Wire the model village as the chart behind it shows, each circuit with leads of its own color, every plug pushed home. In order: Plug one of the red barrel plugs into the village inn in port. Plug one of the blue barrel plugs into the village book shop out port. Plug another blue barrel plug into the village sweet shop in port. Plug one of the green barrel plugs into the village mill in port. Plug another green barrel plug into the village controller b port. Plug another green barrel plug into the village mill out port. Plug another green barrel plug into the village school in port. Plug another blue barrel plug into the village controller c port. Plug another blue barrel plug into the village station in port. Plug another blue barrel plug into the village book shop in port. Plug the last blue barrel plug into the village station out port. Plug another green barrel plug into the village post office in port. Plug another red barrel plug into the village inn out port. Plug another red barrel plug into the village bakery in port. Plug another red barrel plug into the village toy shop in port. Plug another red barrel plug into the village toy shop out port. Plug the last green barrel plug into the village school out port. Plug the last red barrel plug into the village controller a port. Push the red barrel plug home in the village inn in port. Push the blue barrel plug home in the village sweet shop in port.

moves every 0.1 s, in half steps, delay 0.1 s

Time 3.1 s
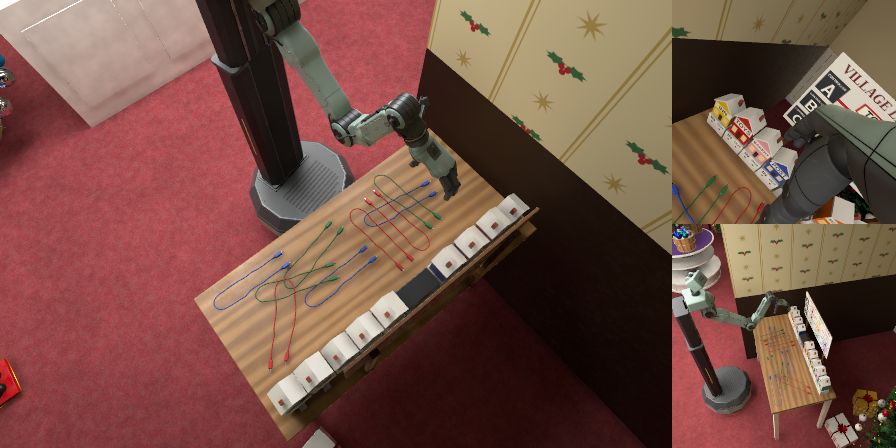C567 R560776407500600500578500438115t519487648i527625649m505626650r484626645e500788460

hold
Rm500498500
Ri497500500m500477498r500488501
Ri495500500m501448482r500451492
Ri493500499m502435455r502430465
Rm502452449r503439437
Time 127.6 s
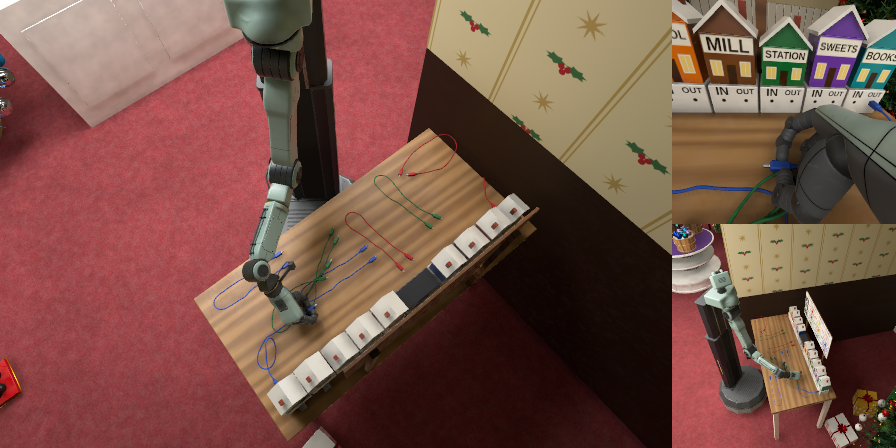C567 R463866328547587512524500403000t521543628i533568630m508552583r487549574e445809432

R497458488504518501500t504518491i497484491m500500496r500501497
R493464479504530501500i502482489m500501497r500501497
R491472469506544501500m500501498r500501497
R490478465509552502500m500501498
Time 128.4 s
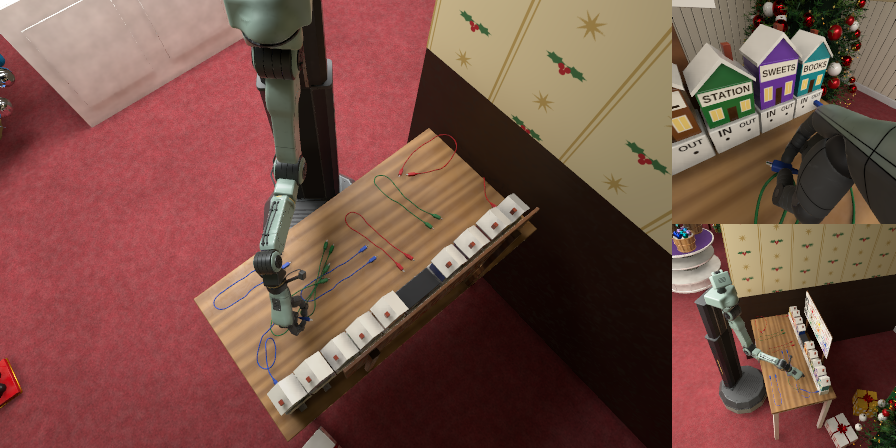C567 R459853316548588493469510405000t520543629i524570632m508554575r487551567e449810435

R491506463508556498500
R491512463508556498500
R493514461507556496500
R497518462505548497500
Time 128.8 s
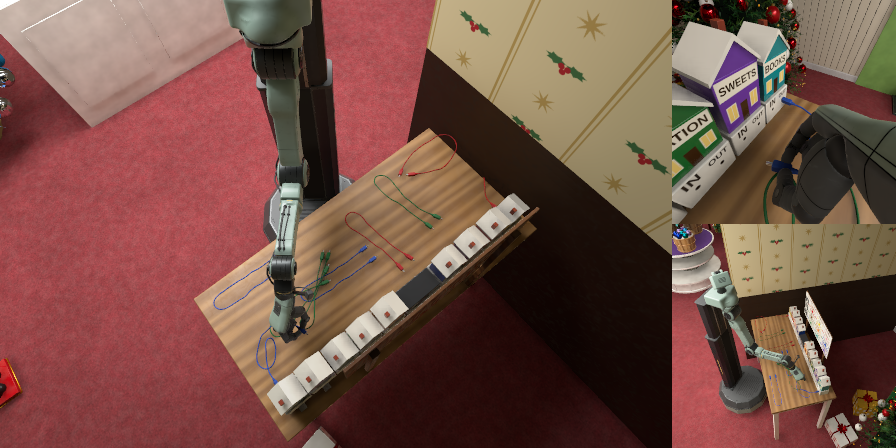C567 R457854306543587477429517432000t520543629i524570632m508555575r487551567e453808428

R504522464504536499500
R511526469504524499500
R516526472
R515522478
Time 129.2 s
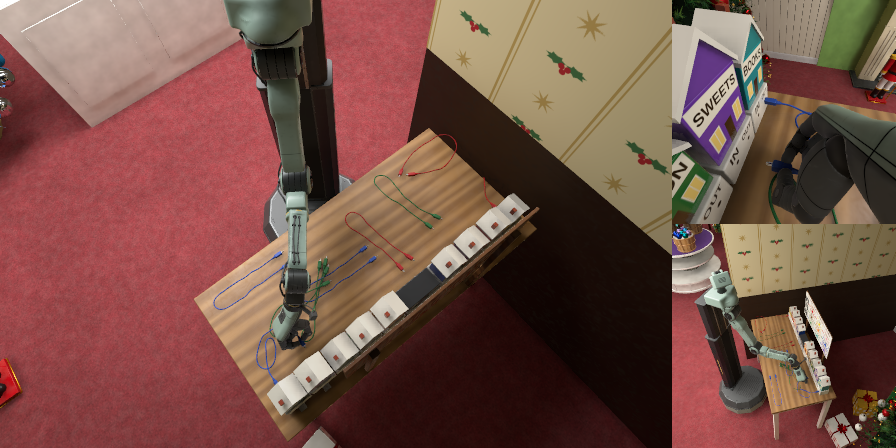C567 R457858299539587470415521451000t520543629i524570632m508555575r487551567e455805421

R511514487
R506506492
R501502498500502500500
hold
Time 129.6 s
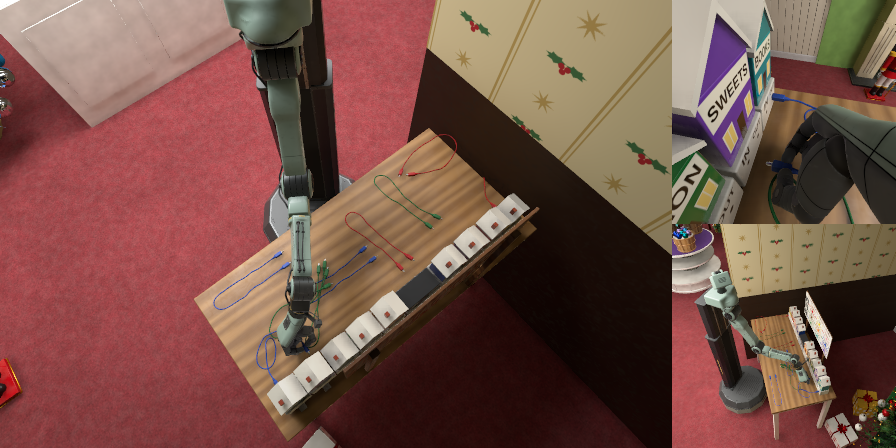C567 R460862295538587470415521451000t520543629i524570632m508555575r487551567e457803417

hold
hold
R505500495500496502500
R512500489503492503500
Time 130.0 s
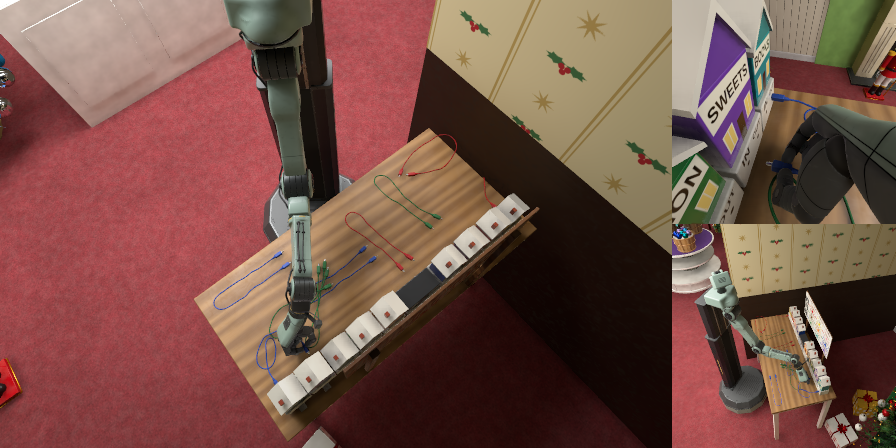C567 R460862295538587470415521452000t520543629i524570632m508555575r487551567e457803417

R513498487505492503500
R513498487503492503500
R512500489
R508500490
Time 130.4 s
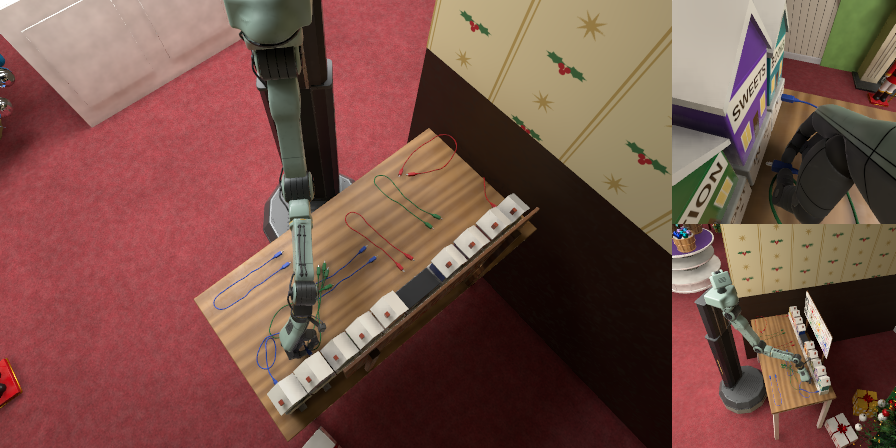C567 R463862293538589474417520447000t520543629i524570632m508555575r487551567e458800412

R506498490
R506498490
R506500492
R506500492
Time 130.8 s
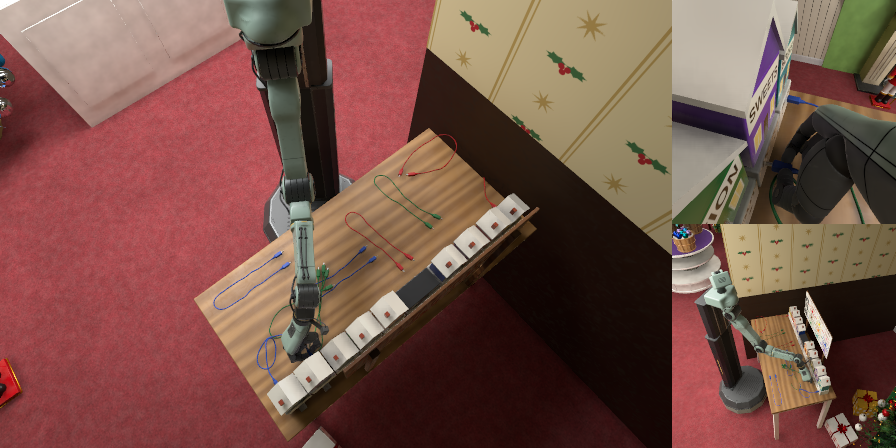C567 R464862291537589474417519447000t519543629i524570632m508555575r487551567e458799410

R506498492
R507498494
Rt506519490
hold
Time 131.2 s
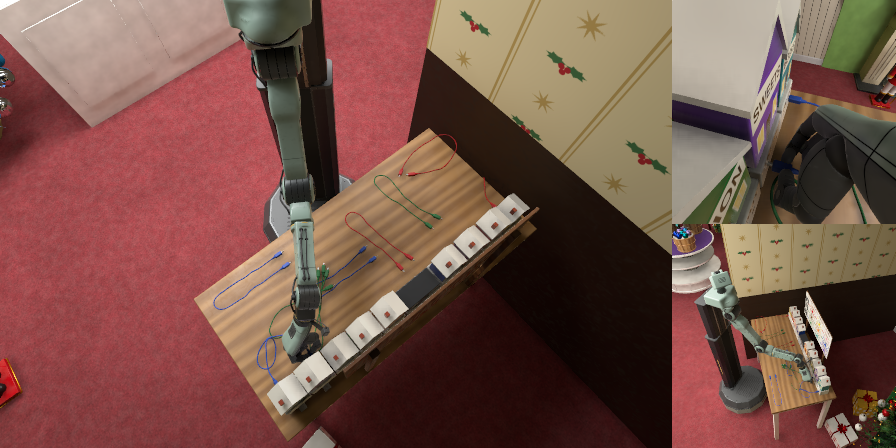C567 R464862290537589474417520447000t518543629i524570632m508555575r487551567e459799410

hold
hold
R508498492
R512496489
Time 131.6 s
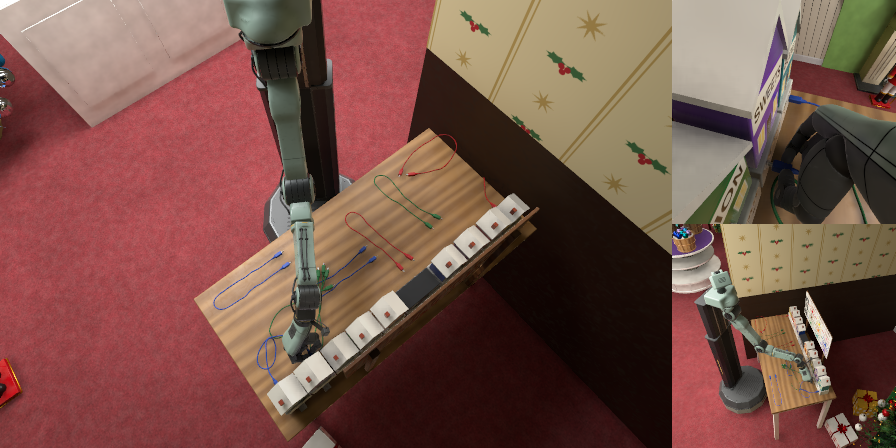C567 R464862290537589474417520447000t518543629i524570632m508555575r487551567e459799410

R513496487
R515496484500498500500
R518494481
R520494481
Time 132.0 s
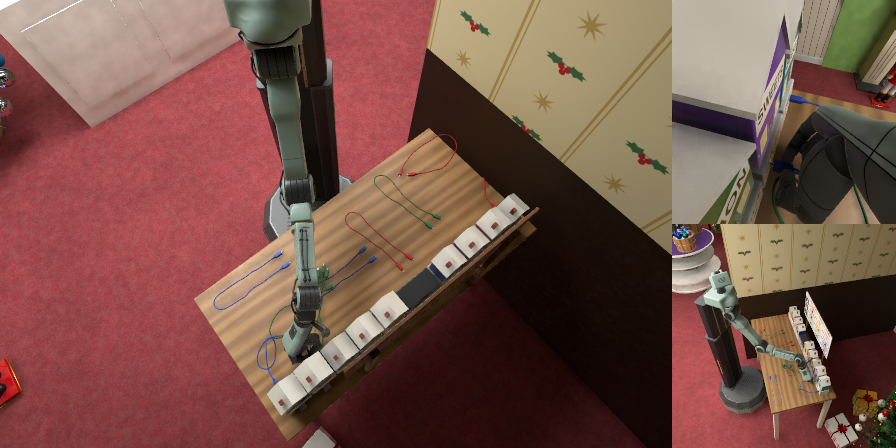C567 R465863289537589475417520447000t516544628i524570632m508555575r487551567e459797408

hold
hold
hold
R517494484
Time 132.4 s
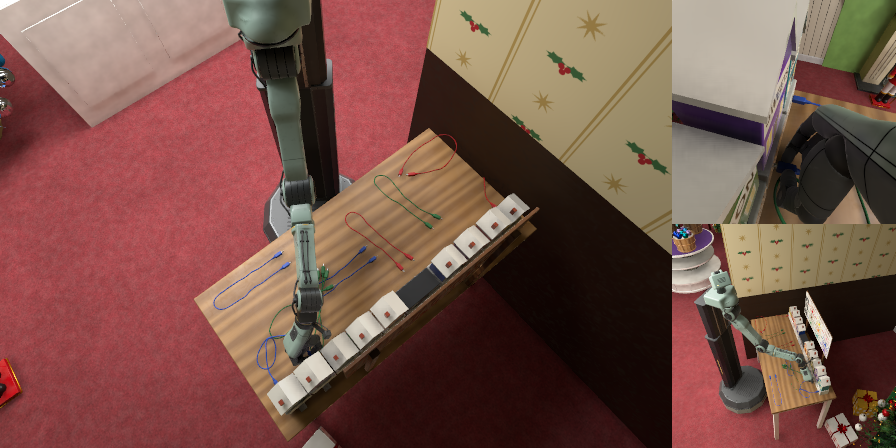C567 R465863289537589475417520447000t516544628i524570632m508555575r487551567e459797407

hold
R518494481
R518494481
hold
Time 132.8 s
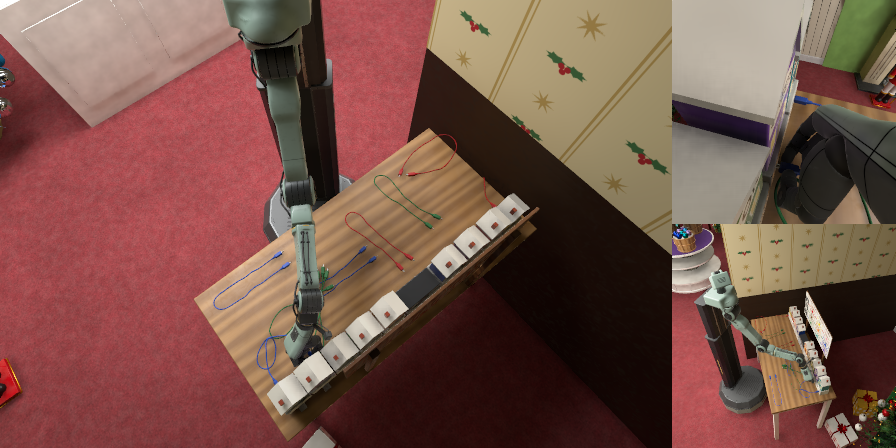C567 R466863288537589475417520447000t515544628i524570632m508555575r487551567e460796406

hold
hold
R509494494
R504494501
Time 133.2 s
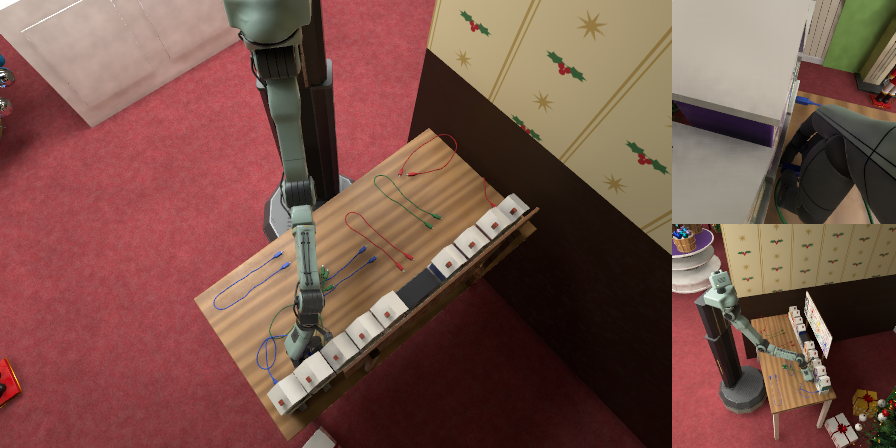C567 R466862288537589475417520447000t515544628i524570632m508555575r487551567e460796406

R496496507
R491496512
R484496520
R481496525500500498500
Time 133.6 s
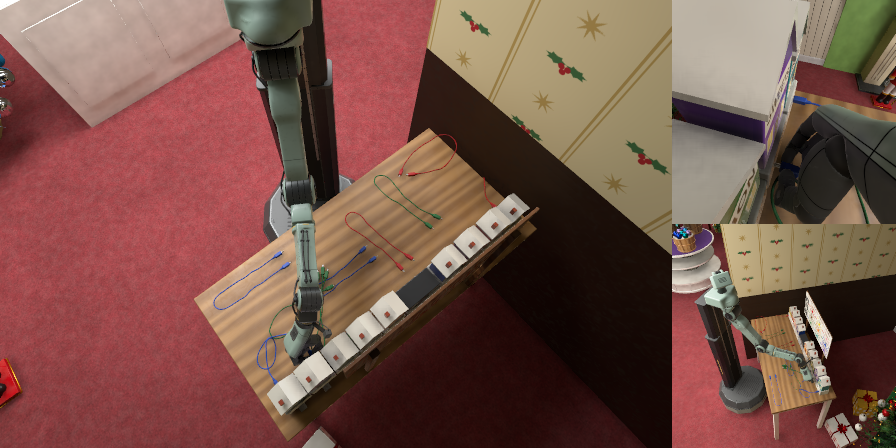C567 R465862289538589475418520447000t518543629i524570632m508555575r487551567e459798408

R481498525
R482500521
hold
R498502500500500500500
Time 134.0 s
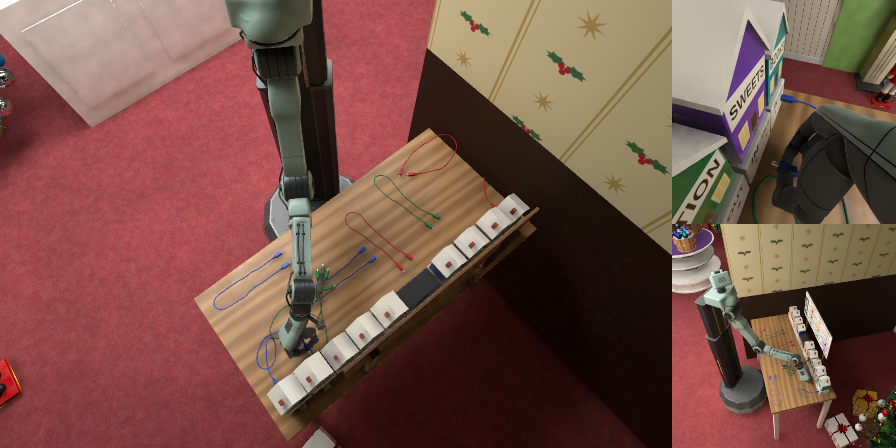C567 R461861294538589474418520447000t520542630i524568631m508555575r487551567e457801414

hold
hold
hold
hold
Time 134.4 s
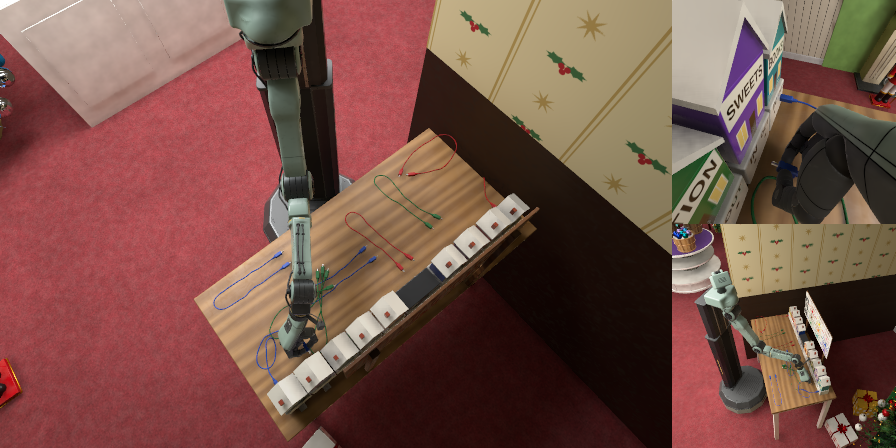C567 R461861294538589474418520447000t520542630i524568631m508555575r487551567e457802415

hold
R502502500
R502500500
hold
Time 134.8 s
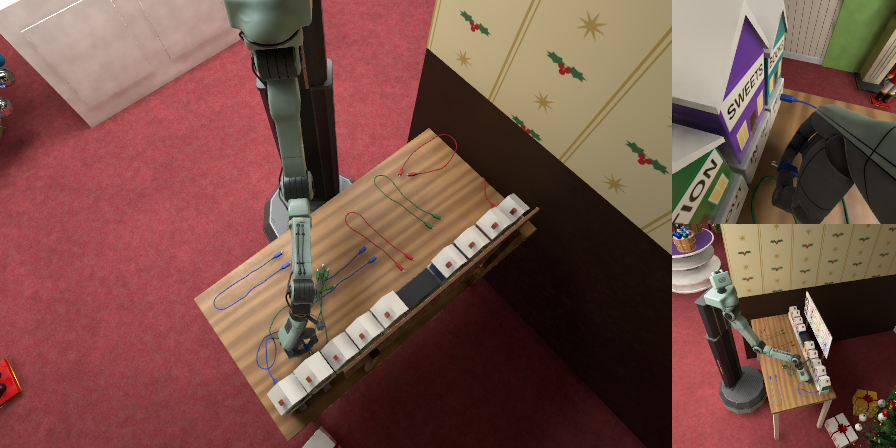C567 R462862294538589474418520447000t520542630i524568631m508555575r487551567e457802414

hold
hold
R503502493503494503500
R507502488508486506500
R510502483510484506500
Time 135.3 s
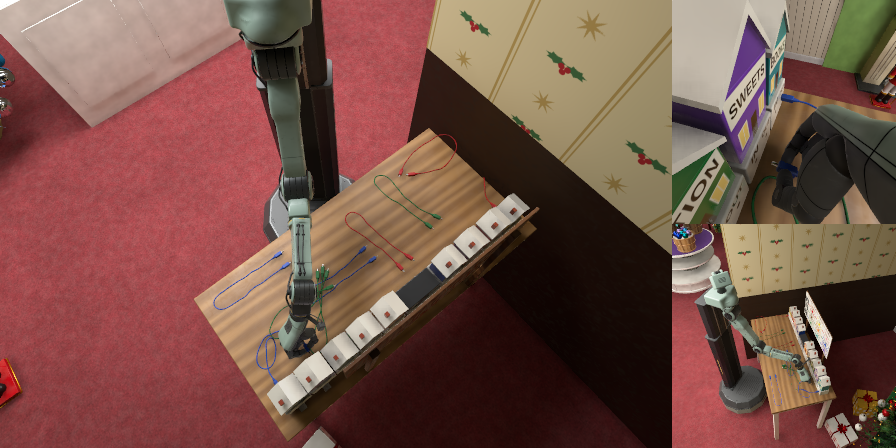C567 R462862294538589476419520445000t520542630i524568631m508555575r487551567e457801413

R508502484507488504500
R507500488503492503500
R508498490
R508500492500500500500
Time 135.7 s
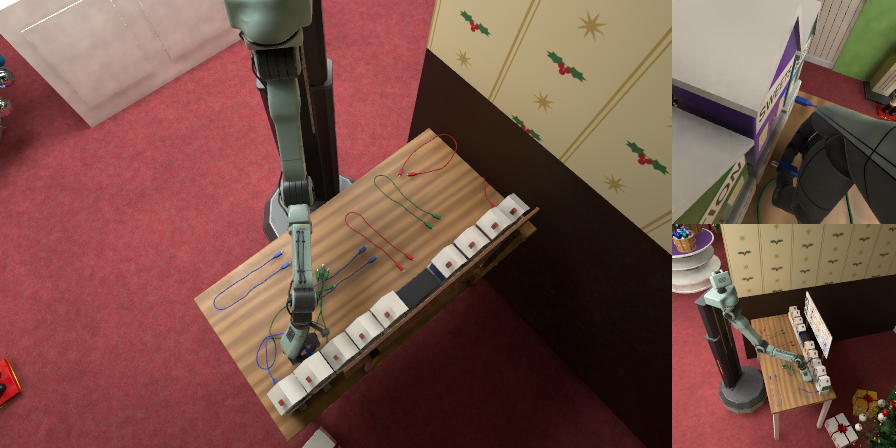C567 R464862291537592484423520439000t520542630i524568631m508555575r487551567e458797407

R506498490
R504500493
R506498490
R508498492
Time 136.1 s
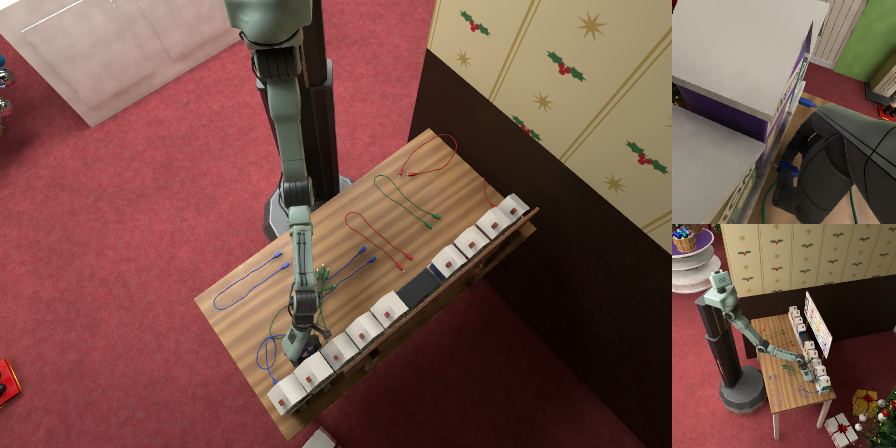C567 R465862289536592484423520439000t519542630i524568631m508555575r487551567e458796406

hold
hold
R510498489
R513498487
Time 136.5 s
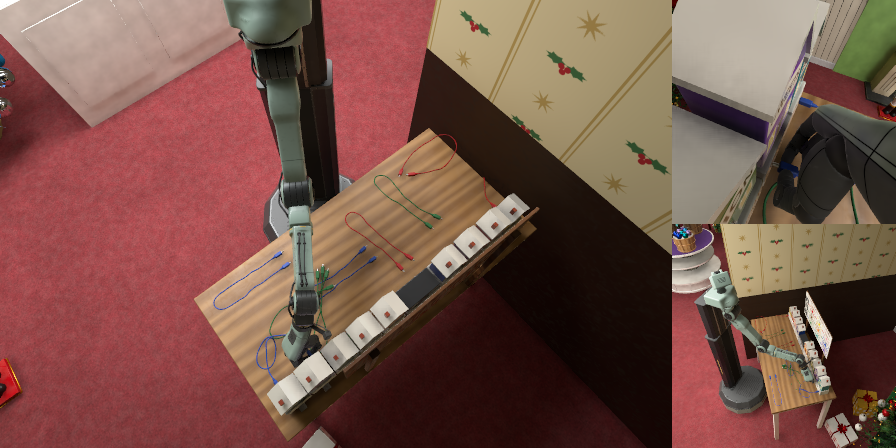C567 R465862289537592484423520439000t518542629i524568631m508555575r487551567e458795405

R517496484
R518496481
R520494481
R523492482
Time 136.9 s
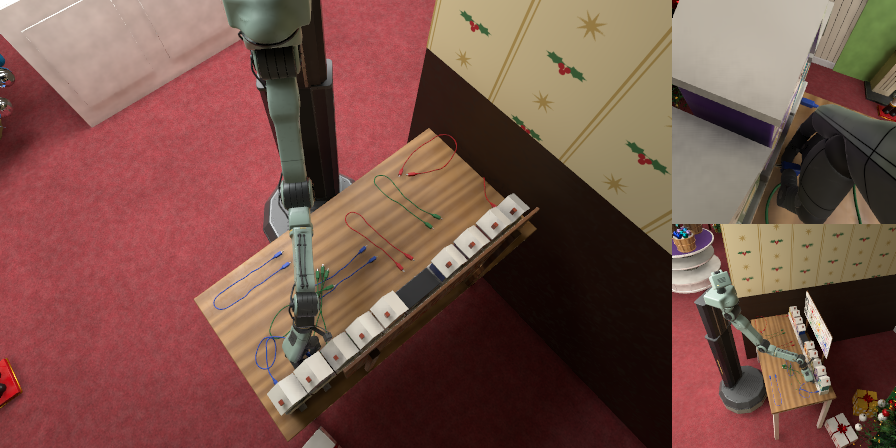C567 R465863288536592484423520439000t515545627i524569631m508555575r487551567e459794404

hold
hold
R518494488
hold
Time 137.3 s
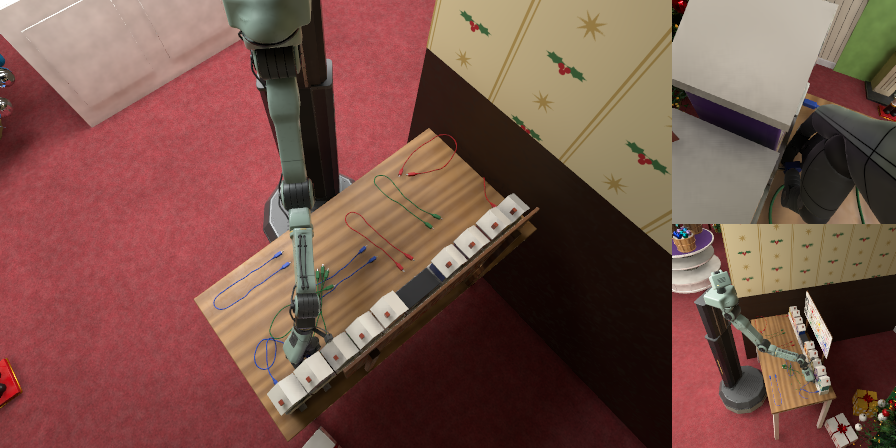C567 R466863287537592484423520439000t512547626i524569631m508555575r487551567e459794403

R516494488
R513494493
R510494498
R503496503
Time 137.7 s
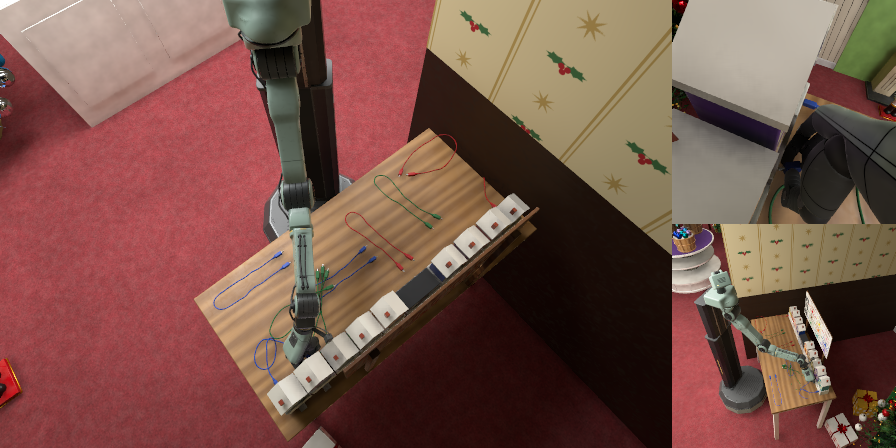C567 R466862287537592484423520439000t512547626i524568631m508555575r487551567e459794403

R494498510
R489498515
R488498519t509514494i503484491
R486498520t507511496i502488493r500501499
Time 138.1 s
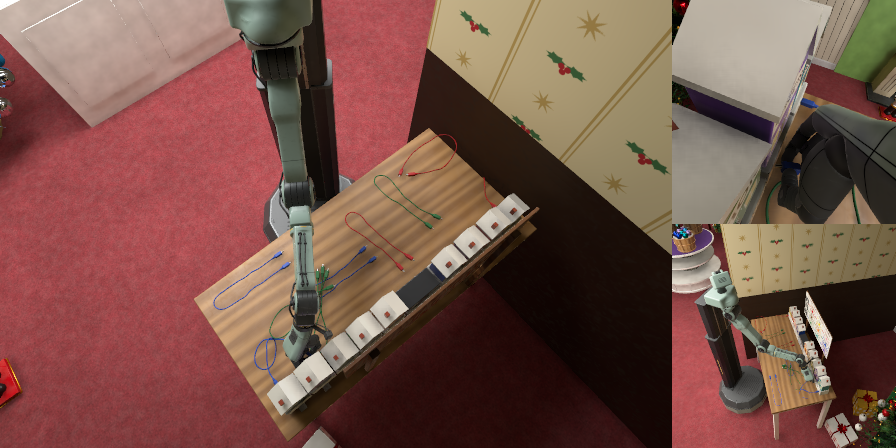C567 R465862289537592484424520438000t516545627i524569631m508555575r487551567e458796406

R488498517t506509496i501490494
R492500510
R500500502r500500501
hold
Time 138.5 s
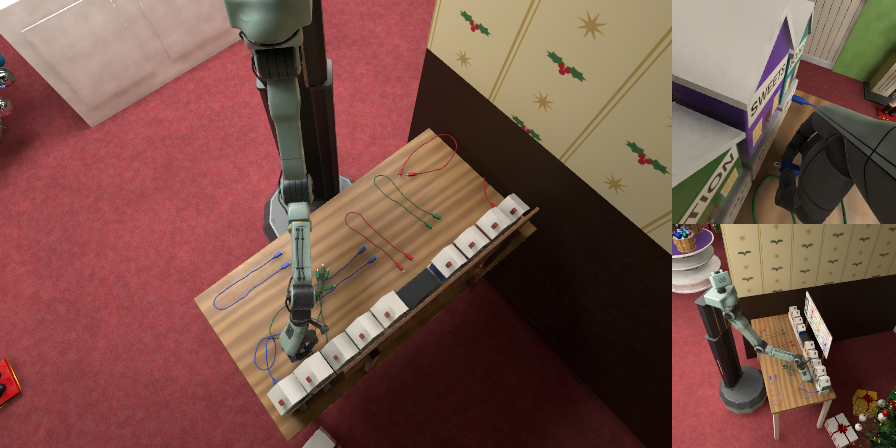C567 R463862293536592484423520439000t518544628i524569631m508555575r487552566e457799410

hold
R494502501496504501500
R486506501491508504500t503511495
R476512502485516508500
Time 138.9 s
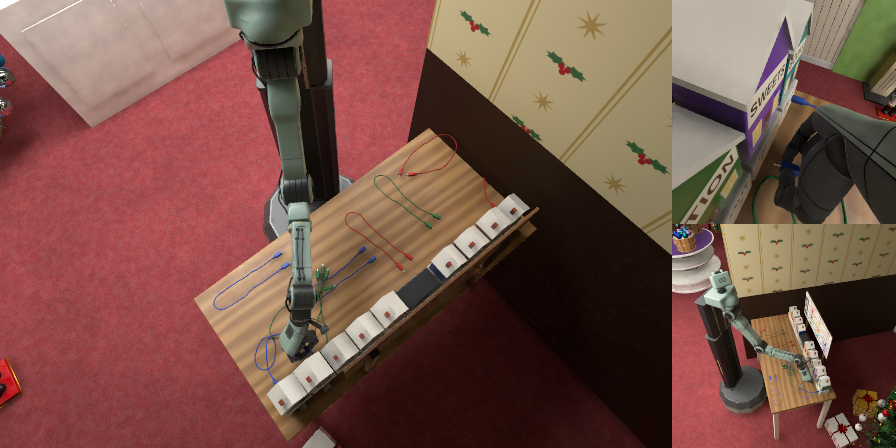C567 R462862293536592482423519439000t518544628i524569631m508555575r487552567e457799410

R470516503481522508500
R468518503479524507500t503512495i502489494
R468518503479524507500t503513494i502487493
R476518502483520508500t503515493i503485492
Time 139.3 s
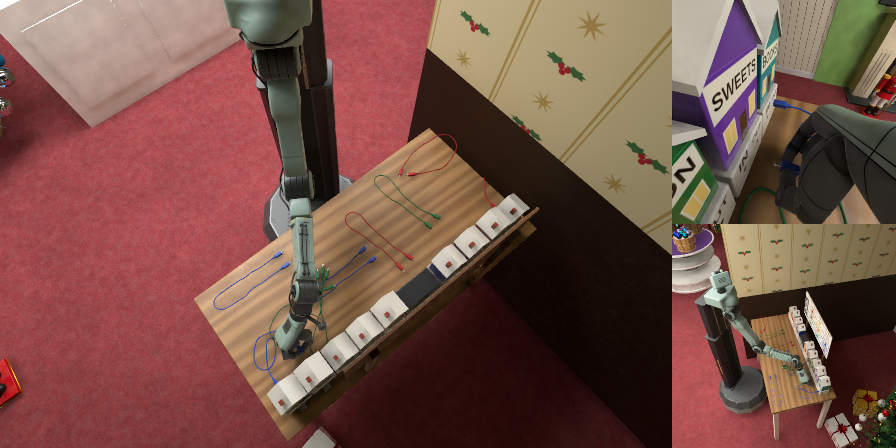C567 R456865293527590466414507450000t517544628i524569631m508555575r487552567e458802416

R486518501489512505500t504516492i503484491
R494516499t505517491i504483490
R498510500499502502500
R500504500i500486491
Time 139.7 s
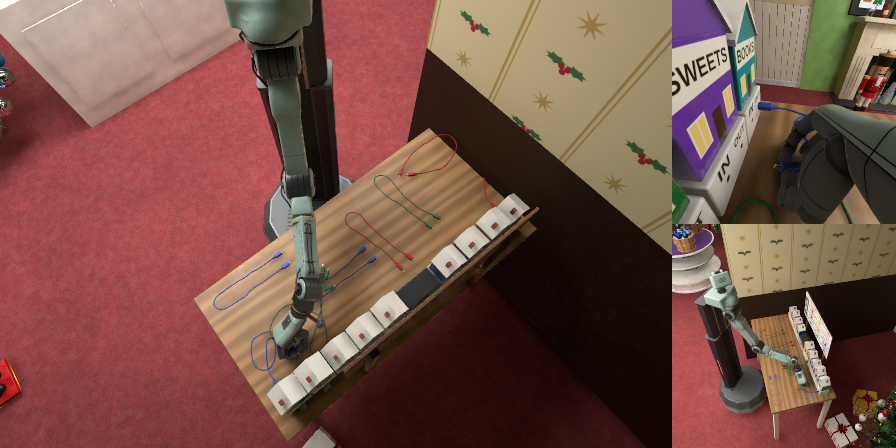C567 R452869292521587456409500458000t515545627i528567631m508555575r487552567e458803418

Ri503484490
hold
R498504500
Rt505512495i500488494
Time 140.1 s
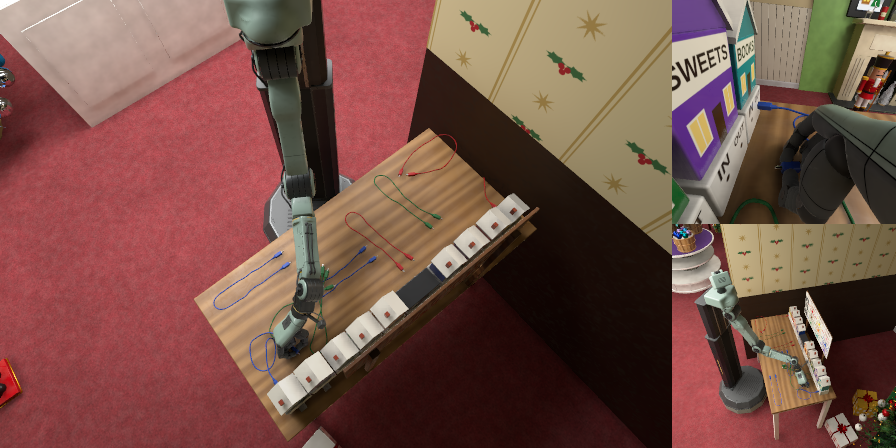C567 R452869292519587456409499459000t514546626i528567630m508555575r487552567e458803417

R498502500t501504499i498496498
Rt500499500i499501500
hold
Rt501499500i500500499
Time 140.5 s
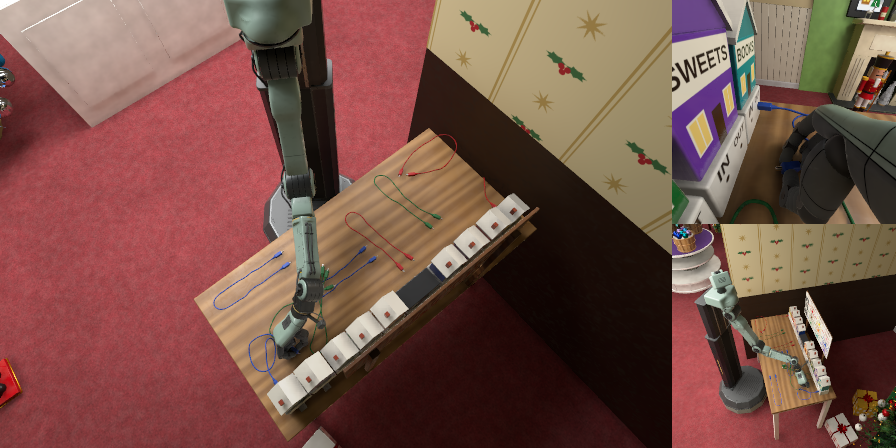C567 R451869292519587456409499459000t513545627i526568631m508555575r487552567e458803417

Rt500498500i499500499
Rt500496501i499502500
Rt503491502i499508500m500499504r500498503
Rt505487504i498511500m500499507r500497507
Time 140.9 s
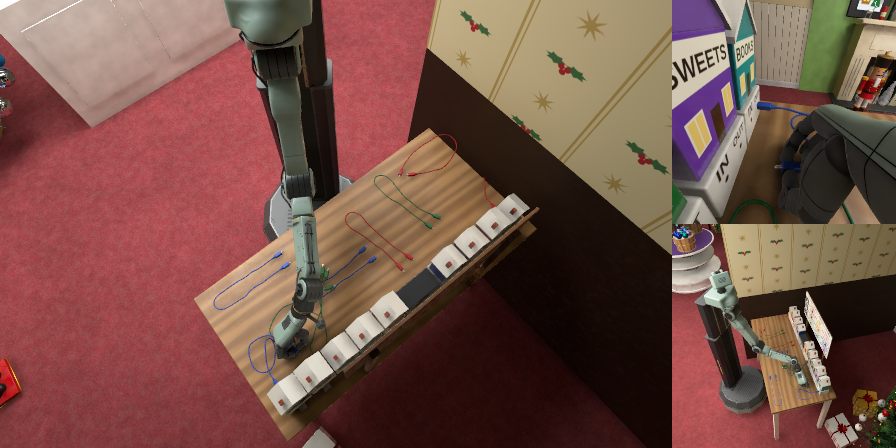C567 R451869292519587456409499459000t514543626i526570631m508555575r487552567e458803417

R502502500t506487504i497508499m500500508r500497508
Rt507490502i498502500m500500507r500498508
Rt507494501m500500506r500499506
Rt506497500m500499505r500500505
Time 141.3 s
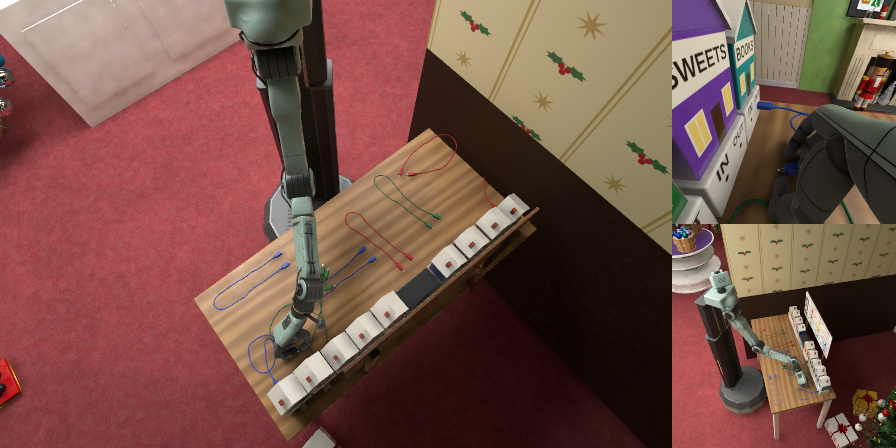C567 R451869292520588456409499459018t522529629i523579630m508554585r487548577e458803417

Rt502501500m500499504
R498500500t498505499r500500502
Rt497506499m500500502
Rm500500502r500500501
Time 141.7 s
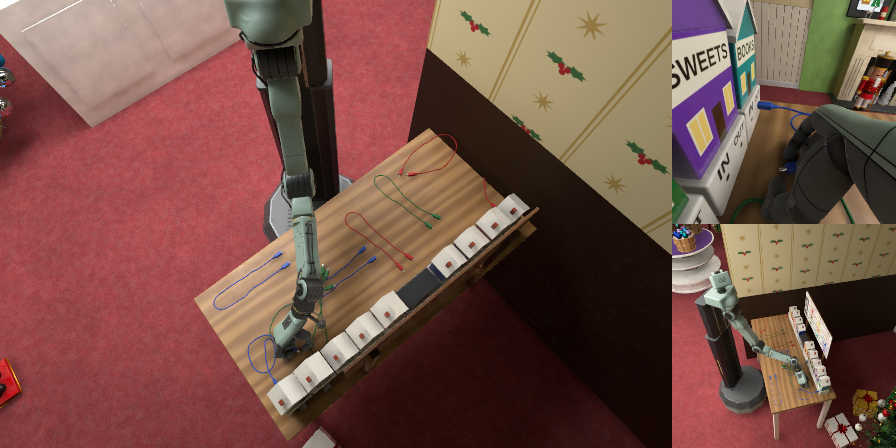C567 R452869292519588456409499459017t525529629i523578631m508552589r487548580e458803417

Rt499503500
Rr500501500
hold
hold
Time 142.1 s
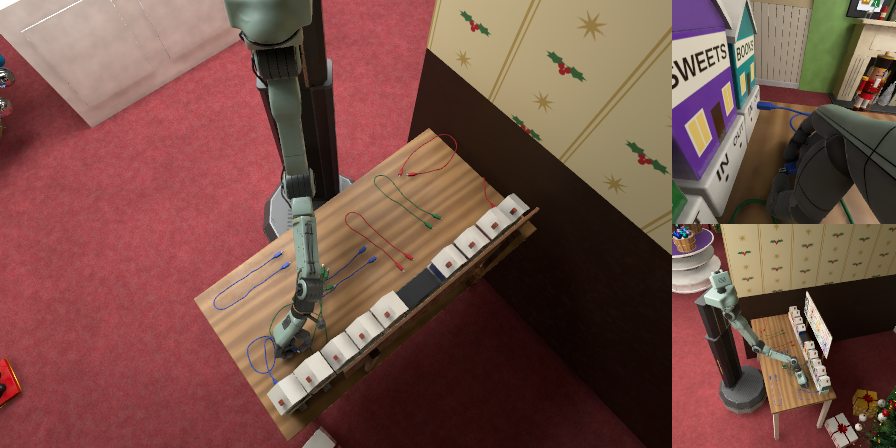C567 R451869292519588456409499459012t523534629i523578631m508552589r487548581e458803417

Rr500500499
Rm500501502
R500500500
R500494500
R500488500
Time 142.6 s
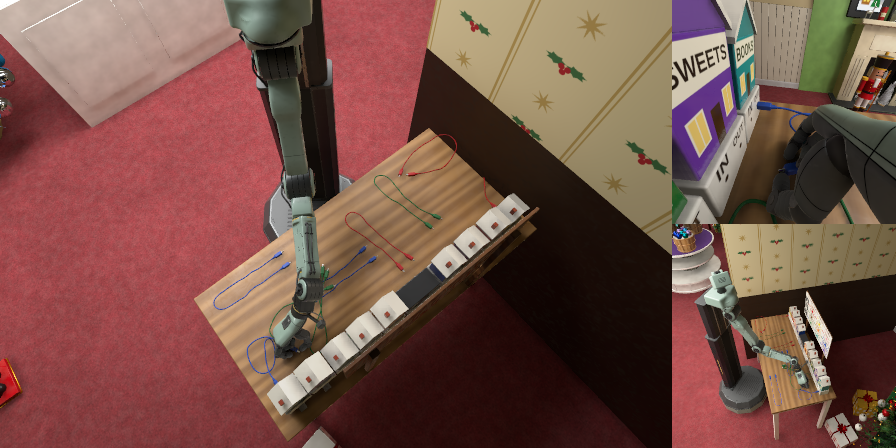C567 R451869292519588456409499459012t523535629i523578631m508553591r487549580e458803417

R498474500500496498500m500500499
R494466501500490498500
R490466502500478500500
R486474503500464500500
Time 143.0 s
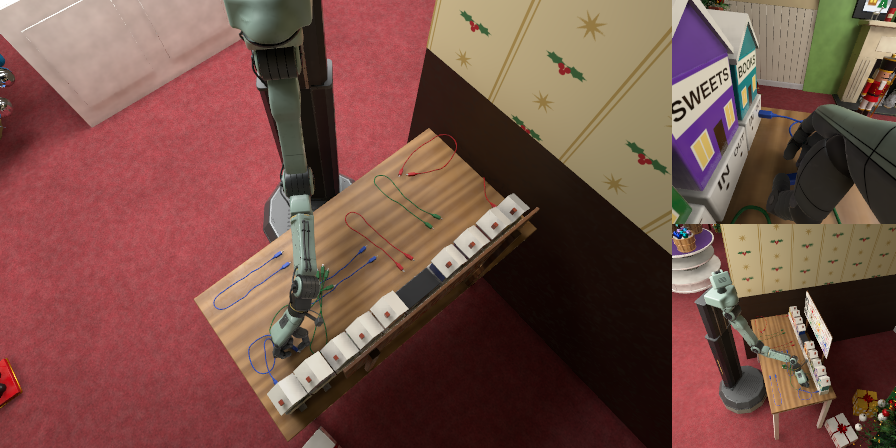C567 R451863293523587457412500453012t523535629i523578631m508553590r487549580e457804420

R482480502500460498500
R480488503500460498500
R482490504500458498500
R484490504500460500500
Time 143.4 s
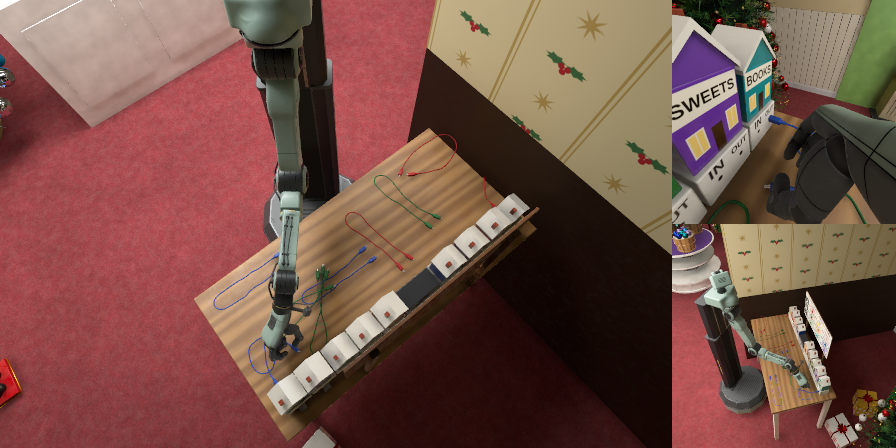C567 R448859294535587466430500429012t523535629i523578631m508553590r487549580e452806423

R484490502500460500500
R484492502500468498500
R488494501500476498500
R494498501500486500500
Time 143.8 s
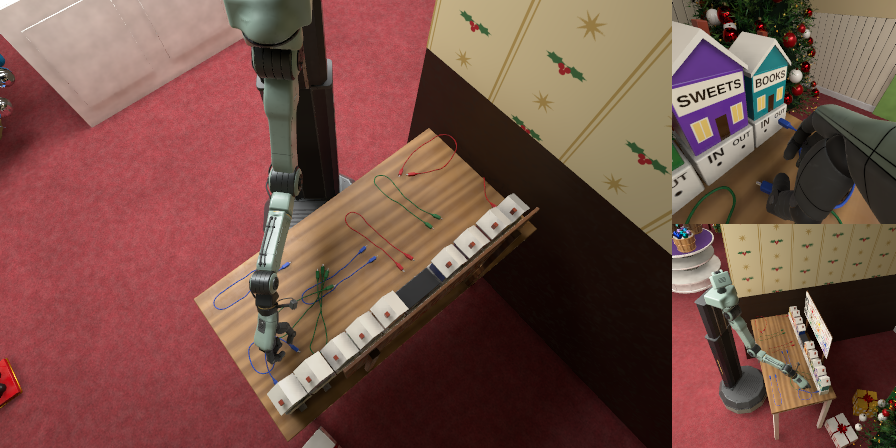C567 R445857295543587476451500413012t523535629i523578631m508553590r487549580e446805422

hold
hold
R507508503500510500500i500499500
R511520504500520500500t500501499i500498499m500500499
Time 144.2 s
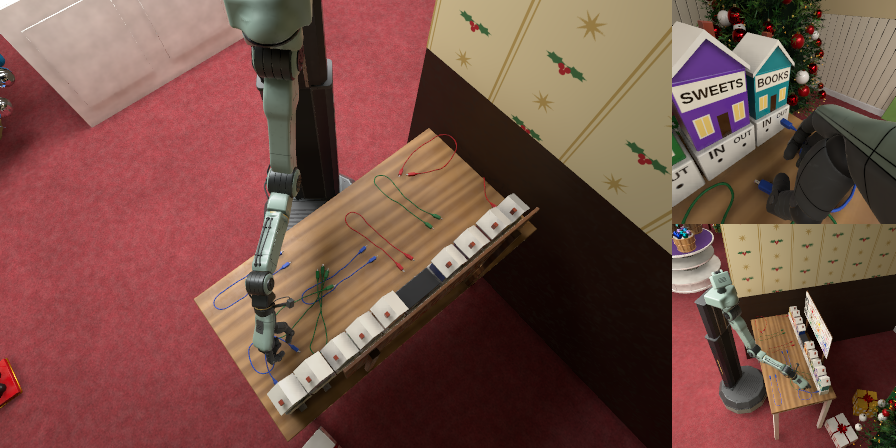C567 R444857295543587477454500411012t523535629i523578631m508553590r487549580e445805421

R518534506500528500500t500503498i500496498m500500497r500500497
R524540507500534500500t500501500i500499500m500499500r500499500
R519538504500526500500m500500501
R512530499500514500500r500500501
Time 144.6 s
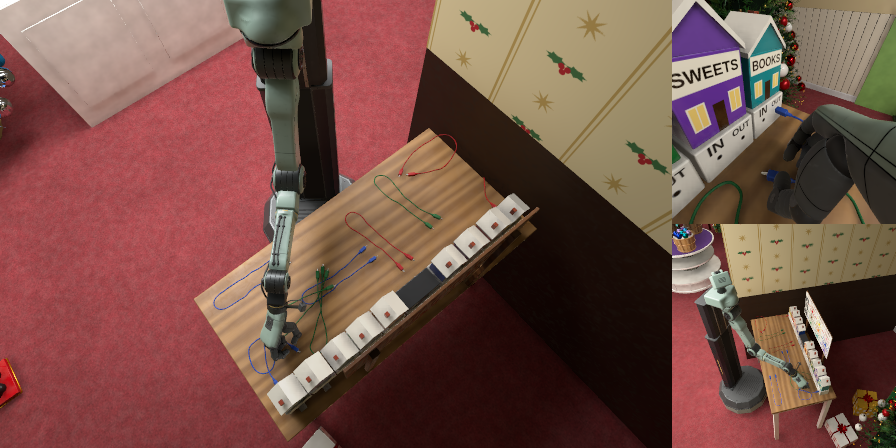C567 R448864296538587469436501423009t523537628i524576630m508552589r487548579e450806424

R506524499i500501500
R506514499
R504506499
hold
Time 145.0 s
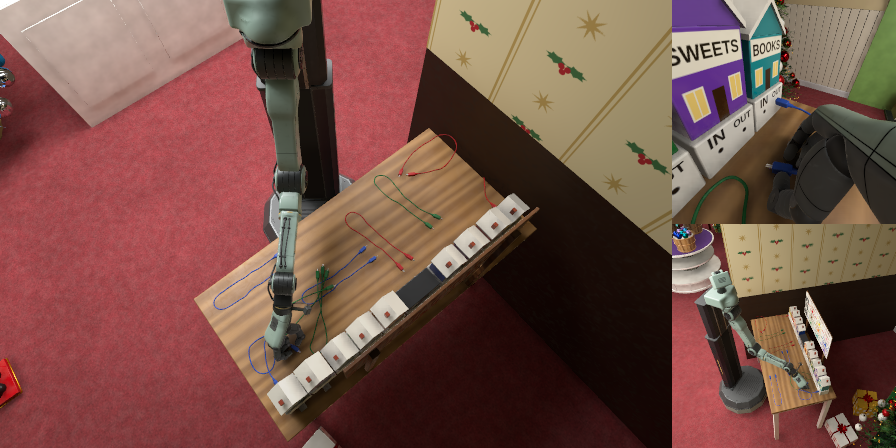C567 R450869295537587468433501426010t523536629i524577630m508553590r487548579e451806424

hold
hold
R498500500
hold
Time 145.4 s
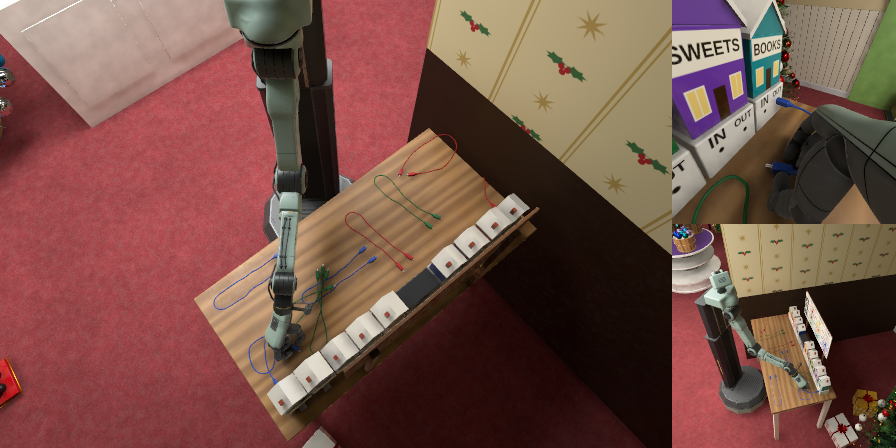C567 R450869295537587468433501426010t523536629i524577630m508553590r487548579e451806424

R498500500
hold
hold
Rt500501500i500499500
Rt499505500i500495500
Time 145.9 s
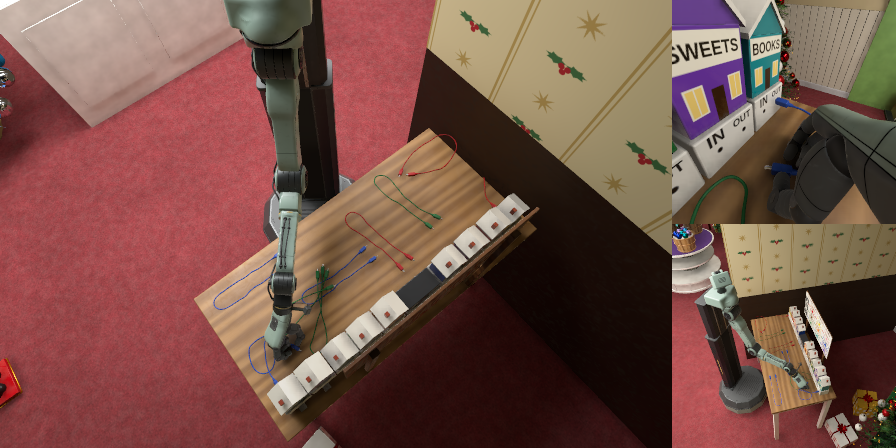C567 R449869295537587468433501426010t523536629i524577630m508553590r487548579e451806424

Rt500505500
Rt500503500i501495500
Rt500501500i500495500
Ri501495500
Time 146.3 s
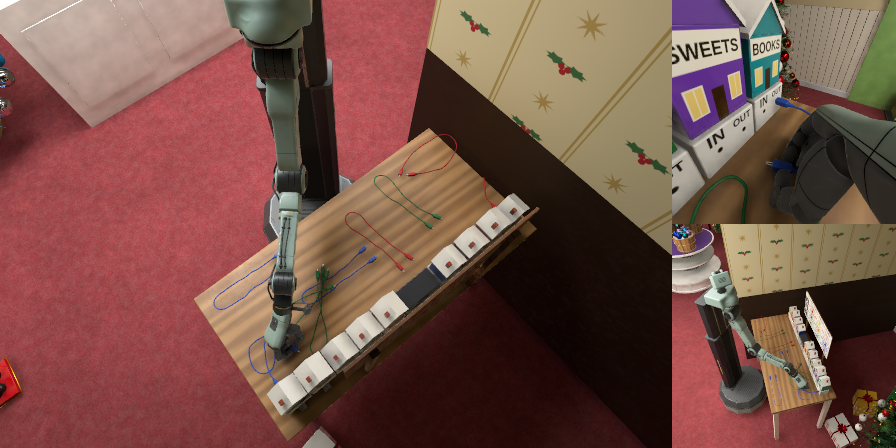C567 R449869295537587468433501426003t522540629i524572630m508553590r487548579e451806424

Rt500502500i501495500
Rt501505497i501495497m500500498r500500499
Rt501512494i502488494m500499496r500500497
Rt502519490i503483489r500500496
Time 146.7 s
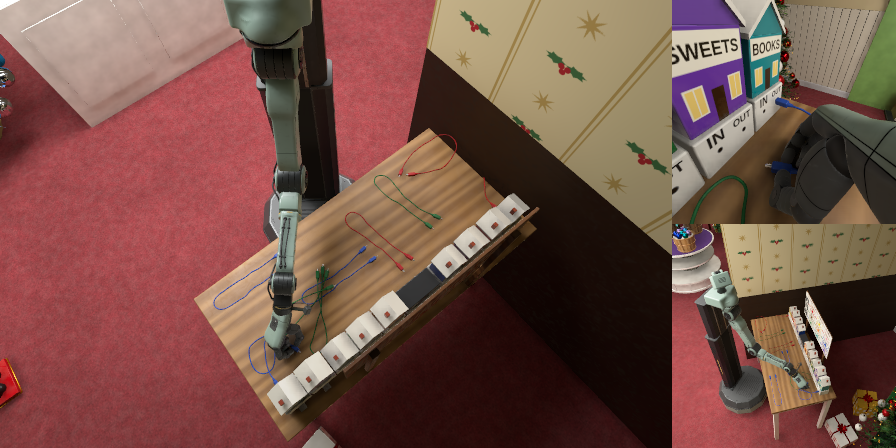C567 R449869295537587468433501426002t522540629i525569631m508553590r487548579e451806424

R500498500t502518491i503483490m500500496
R500492500m500500496r500500497
R500486502m500500496r500500497
R500474502m500500496r500500497
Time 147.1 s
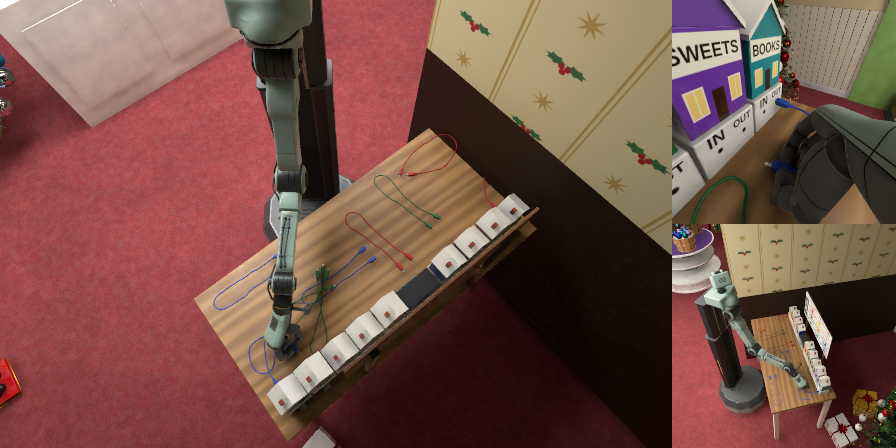C567 R449868295537587468433501426000t523542628i527568631m508552584r487548575e451806424

R500462502500502500500m500500496r500501497
R505456505504508499500m500500496r500501497
R511458510509516494500
R518470514514526489500m500501497r500501497
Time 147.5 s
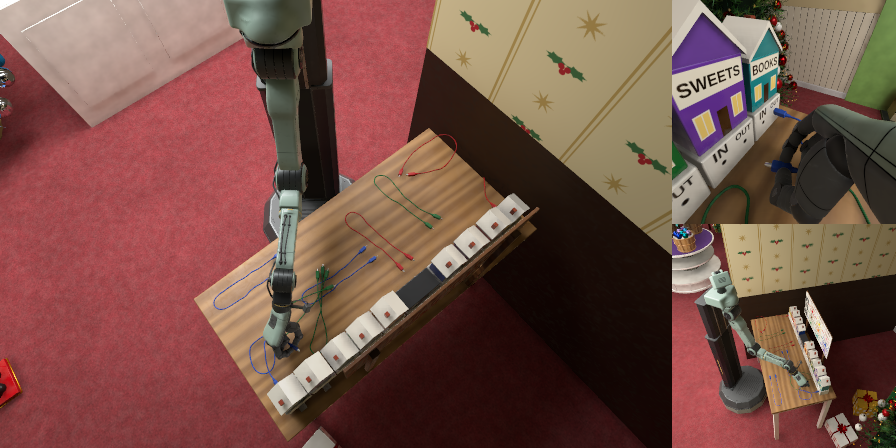C567 R450861296536587468431502428000t523542628i527568631m508552579r487549571e452807425

R525484519518532488500
R527500512518530488500
R527514502514524489500m500501499r500502499
R524520490509514494500
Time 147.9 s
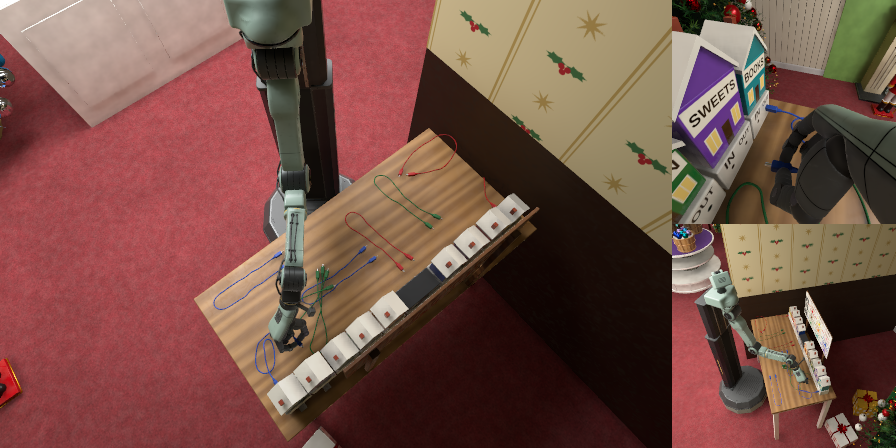C567 R455857299537587469418516445000t523542628i527568631m508553576r487550568e454806423

R523524482
R514518482
R509512488500500500500
hold
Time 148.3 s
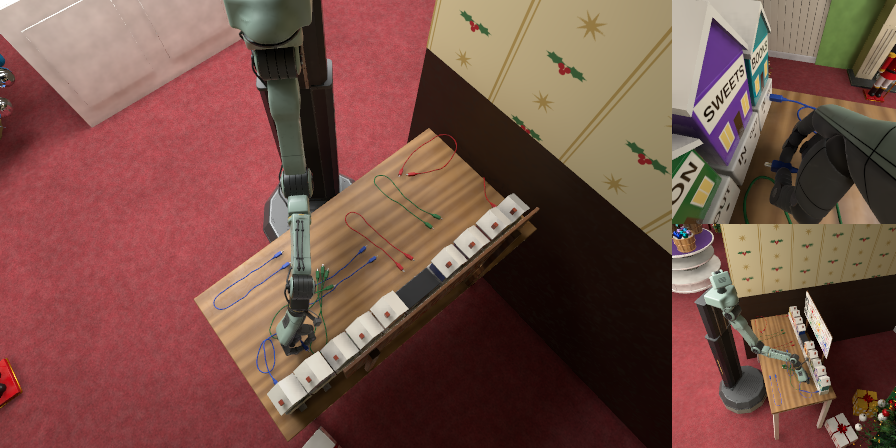C567 R459862296538588470415520451000t523542628i527568631m508554576r487552568e457803417

hold
hold
hold
R504502493513502495500
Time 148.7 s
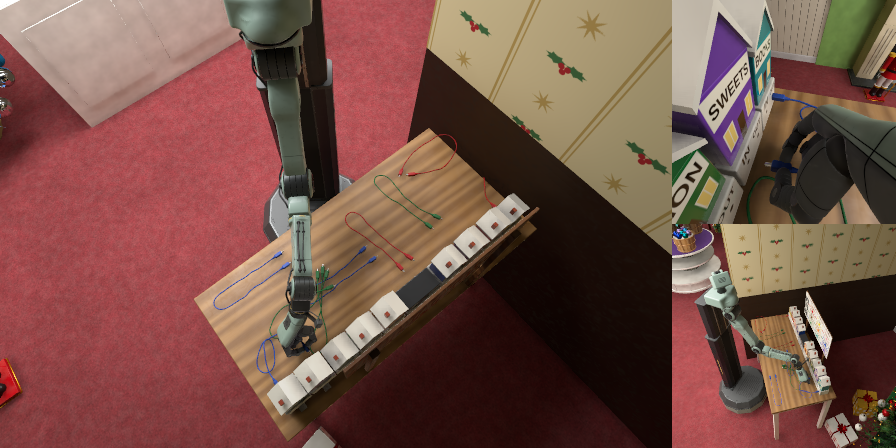C567 R460862296538588470415520451000t523542628i527568631m508554576r487552568e457803417

R509504486526504490500
R510502481530504489500
R511502485528502489500
R510498489517500494500
